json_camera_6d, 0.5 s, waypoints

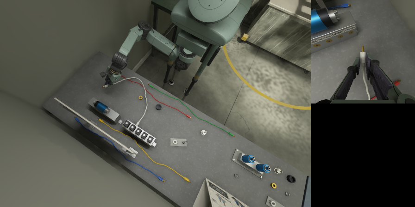R -319 -130 954, -49 46 74, -51 -84 19, 14. Base. Camera 968, 7 -36 -93
{"arm": {"position": [-0.319, -0.130, 0.954], "rotation": [-0.706, 0.280, -0.650, -0.507, -0.841, 0.189], "gripper": 0.014}, "base": [0.000, 0.000, 0.000]}

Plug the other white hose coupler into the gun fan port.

{"arm": {"position": [-0.232, -0.009, 0.945], "rotation": [-0.524, 0.535, -0.663, -0.791, -0.595, 0.145], "gripper": 0.000}, "base": [0.000, 0.000, 0.000]}
